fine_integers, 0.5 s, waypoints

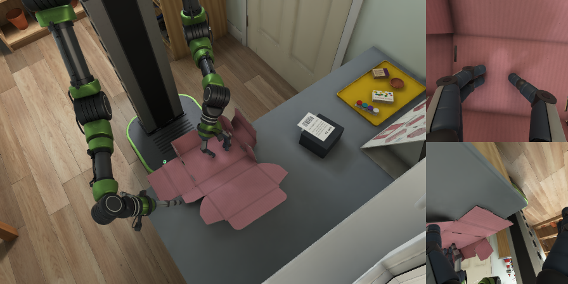R 545 -287 759, -42 26 -87, -64 -76 8, 126, tips 0 -101 128, 12 102 129, -12 102 129. L 516 26 743, 34 5 -94, -4 -100 -6, 40, tips 0 29 146, 12 -27 147, -12 -29 147. Base. Camera 1076 -256 1845, -47 22 -86, 55 83 -9
54534,-28705,75896,-27524,10356,7682,12610,0,-10125,12802,1152,10226,12870,-1151,10210,12867,51617,2607,74270,-30398,750,-5287,3969,0,2867,14600,1151,-2721,14670,-1152,-2903,14707,0,0,0

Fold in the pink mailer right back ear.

56352,-27200,72838,-26421,11198,8777,12610,0,-10377,12707,1152,10220,12887,-1151,10217,12859,51573,2622,73047,-30259,756,-5141,4995,0,4067,14700,1151,-2703,14722,-1152,-2505,14643,3,-16,-4
